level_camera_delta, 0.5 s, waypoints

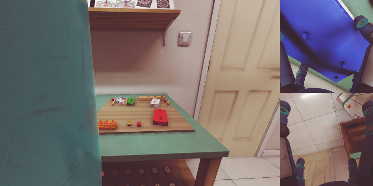R 367 -210 -329, 0 100 0, -51 0 86, 126, tips 0 -73 123, 72 0 123, 0 72 123, -72 0 123. L -541 93 527, 1 100 -1, 1 -1 -100, 103, tips 0 60 124, 89 0 115, 0 -57 124, -89 0 115. Base. Head 60 16. Camera 1037, 0 27 96, 100 0 0

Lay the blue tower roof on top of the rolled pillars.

R500500500r500500500 L501508498501501500485t500473499i494500504m500539495r506500504 E500500
